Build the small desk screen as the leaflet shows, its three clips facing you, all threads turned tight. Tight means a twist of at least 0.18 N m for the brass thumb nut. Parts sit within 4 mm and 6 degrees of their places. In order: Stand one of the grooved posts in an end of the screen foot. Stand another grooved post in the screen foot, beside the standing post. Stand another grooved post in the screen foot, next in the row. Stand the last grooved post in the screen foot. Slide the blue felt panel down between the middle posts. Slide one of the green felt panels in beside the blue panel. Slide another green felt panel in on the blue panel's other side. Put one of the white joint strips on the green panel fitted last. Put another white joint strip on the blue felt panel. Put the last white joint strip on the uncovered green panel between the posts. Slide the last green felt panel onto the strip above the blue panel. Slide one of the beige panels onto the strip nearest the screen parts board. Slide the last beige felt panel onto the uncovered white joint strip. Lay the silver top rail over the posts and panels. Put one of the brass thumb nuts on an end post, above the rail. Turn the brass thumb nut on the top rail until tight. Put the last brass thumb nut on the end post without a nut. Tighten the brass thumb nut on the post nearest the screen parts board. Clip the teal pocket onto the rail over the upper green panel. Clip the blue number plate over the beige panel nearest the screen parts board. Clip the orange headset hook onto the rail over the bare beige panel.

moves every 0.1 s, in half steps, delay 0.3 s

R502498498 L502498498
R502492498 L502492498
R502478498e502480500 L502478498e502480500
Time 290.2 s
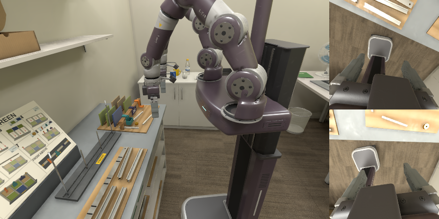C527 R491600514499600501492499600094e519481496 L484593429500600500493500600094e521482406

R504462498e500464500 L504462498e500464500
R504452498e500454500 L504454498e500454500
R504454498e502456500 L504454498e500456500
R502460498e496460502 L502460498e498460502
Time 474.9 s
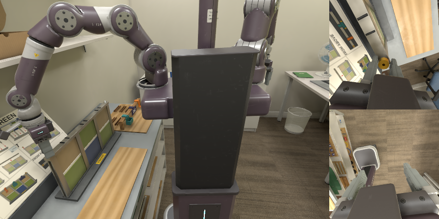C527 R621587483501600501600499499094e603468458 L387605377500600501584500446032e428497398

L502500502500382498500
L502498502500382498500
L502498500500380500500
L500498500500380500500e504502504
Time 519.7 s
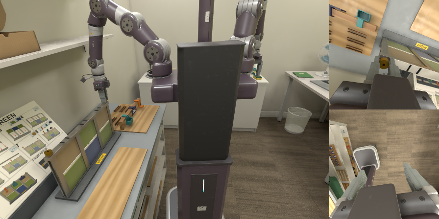C527 R626588520501600501600499500094e608468495 L405605490501600500497500400024e430484481

L500502498500502500508
L500502498500500500500
hold
L502498498500474500500
L504498498500428500500
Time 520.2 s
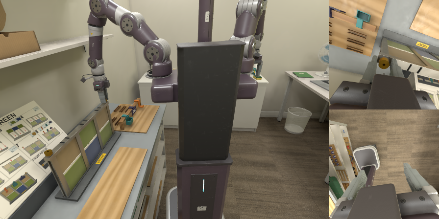C527 R626588520501600501600499500094e608468495 L405605490500600500496500400032e430484481

L502498500500394500500
L502498500500384500500
L500498500500380500500
L500498498500378500500
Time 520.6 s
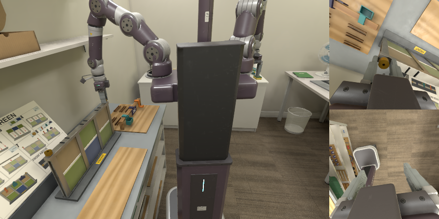C527 R626587520501600501600499500094e608468495 L405605490501600500531500405032e430484481

L502498498500380500500
L502498498500382500500
L502498500500380500500
L502500500500380500500
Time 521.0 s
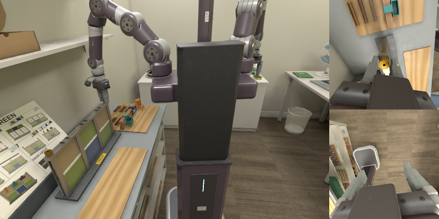C527 R626587520501600501600499500094e608468495 L405605490500600500593500462032e430484481

L502500498500380500500
L502498498500382500500
L502498498500380500500
L502498500500382500500
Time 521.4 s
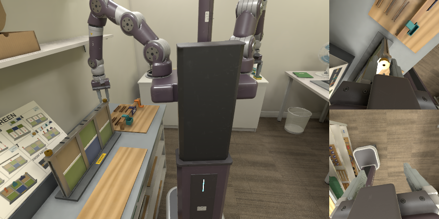C527 R626587520501600501600499500094e608468495 L405605490500600500593500537032e431484481

L502498500500380500500
L502498498500380500500
L500498498500380500500
L500498498502380500500
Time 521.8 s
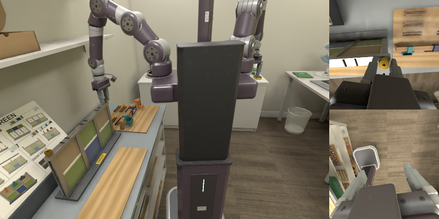C527 R626587520501600501600499500094e608468495 L405605490500600500521500598032e431484482

L502498500502382500500
L502498500500382500500
L502498500500382500500
L502498498500380500500
